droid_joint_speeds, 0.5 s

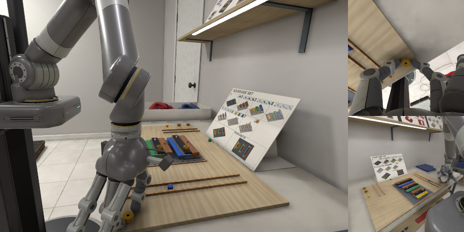R joints 22 44 -35 104 22 50 36, 415 -411 36, 0 -1 -100, -57 -82 1, 31, tips 0 -28 176, 30 124 157, 0 26 178, -30 122 159. Torso joints 734. Base. Camera 449 -776 341, 16 96 -23, 99 -16 4

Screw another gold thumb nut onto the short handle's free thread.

[0.00, 0.00, 0.00, 0.00, 0.00, 0.00, 0.00, 0.95, 0.000, 0.009, 0.000, 0.000, -0.002, 0.002, 0.000, -0.009, 0.000, 0.000, -0.002, 0.002, 0.000, 0.000, 0.000, 0.000]
